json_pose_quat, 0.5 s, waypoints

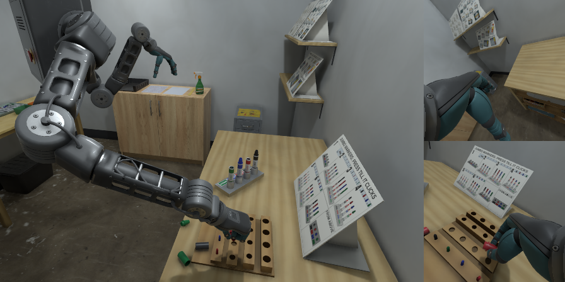R 211 -681 96, 13 16 -98, 79 -62 1, 3, tips 16 33 124, 17 57 126, 7 44 65, -10 41 58. L 454 69 421, 0 0 -100, -100 0 0, 96, tips 15 12 123, 21 -106 124, 4 -106 125, -13 -107 122. Camera -189 -1026 669, 59 67 -44, 76 -65 2
{"right": {"position": [0.211, -0.681, 0.096], "rotation": [0.044, -0.894, -0.436, -0.096], "gripper": 0.003, "thumb": [0.016, 0.033, 0.124], "index": [0.017, 0.057, 0.126], "middle": [0.007, 0.044, 0.065], "ring": [-0.010, 0.041, 0.058]}, "left": {"position": [0.454, 0.069, 0.421], "rotation": [0.000, 0.707, -0.707, 0.000], "gripper": 0.096, "thumb": [0.015, 0.012, 0.123], "index": [0.021, -0.106, 0.124], "middle": [0.004, -0.106, 0.125], "ring": [-0.013, -0.107, 0.122]}}

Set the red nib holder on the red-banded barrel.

{"right": {"position": [0.311, -0.607, 0.128], "rotation": [-0.077, -0.772, -0.624, 0.098], "gripper": 0.000, "thumb": [0.017, 0.040, 0.122], "index": [0.017, 0.051, 0.124], "middle": [0.007, 0.045, 0.063], "ring": [-0.010, 0.042, 0.056]}, "left": {"position": [0.454, 0.070, 0.421]}}
